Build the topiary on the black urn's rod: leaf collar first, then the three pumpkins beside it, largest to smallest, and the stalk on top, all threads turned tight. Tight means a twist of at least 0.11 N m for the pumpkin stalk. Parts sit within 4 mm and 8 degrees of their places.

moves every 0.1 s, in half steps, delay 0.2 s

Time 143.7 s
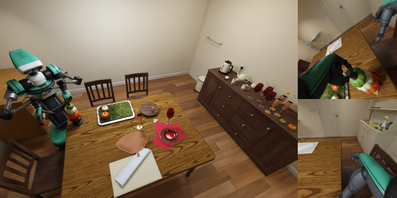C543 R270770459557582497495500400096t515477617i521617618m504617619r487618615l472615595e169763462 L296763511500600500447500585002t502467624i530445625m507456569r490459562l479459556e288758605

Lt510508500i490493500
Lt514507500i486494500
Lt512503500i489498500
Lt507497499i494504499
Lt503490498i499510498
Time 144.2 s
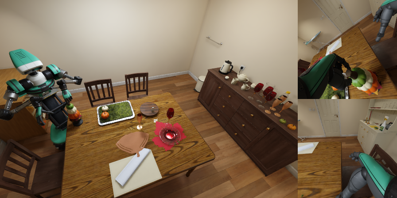C543 R270770459557582497495500400096t515477617i521617618m504617619r487618615l472615595e169763462 L296763511500600500447500585015t514476624i517437625m507456569r490459562l479459556e288758605

Lt501487498i501513498
Lt498489498i502511497
Li502511497
Lt497489498i503511496
Lt497489497i504511496
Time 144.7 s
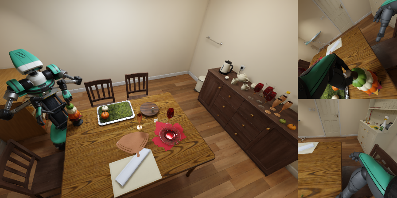C543 R270770459557582497495500400096t515477617i521617618m504617619r487618615l472615595e169763462 L296763511500600500447500585009t515473624i516441625m507456569r490459562l479459556e288758605

Lt496488497i504512496
Lt497487498i504512496
Lt498487498i503513496
Lt499486498i501513496
Li499513496
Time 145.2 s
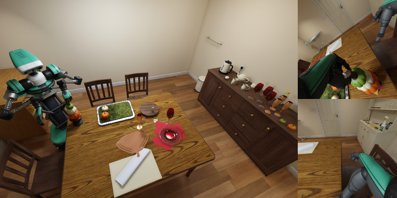C543 R270770459557582497495500400096t515477617i521617618m504617619r487618615l472615595e169763462 L296763511500600500447500585006t508470624i524443625m507456569r490459562l479459556e288758605

Lt496499500i502503499
Lt495502500i504501499
Lt495503500i503499499
Lt500505500i499497500
Lt507507500i493494500
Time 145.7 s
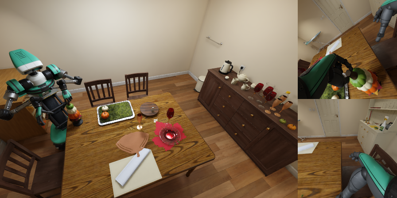C543 R270770459557582497495500400096t515477617i521617618m504617619r487618615l472615595e169763462 L296763511500600500447500585004t501469624i530444625m507456569r490459562l479459556e288758605

Lt513507500i487494500
Lt514505500i487495500
Lt509500500i492501500
Lt505493499i498507499
Lt501488498i501513497
